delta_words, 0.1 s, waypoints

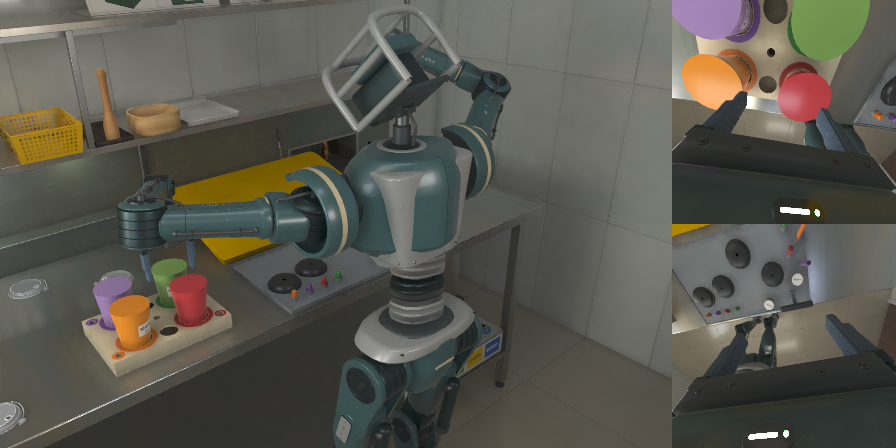R 149 467 1704, 0 100 0, 77 0 64, 110. L -411 712 1265, 0 100 0, 81 0 59, 97. Base. Camera 902, -1 43 90, 100 2 0

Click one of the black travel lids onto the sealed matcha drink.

R left 1 L right 80 down 10 away 70 cw 2 B500500500
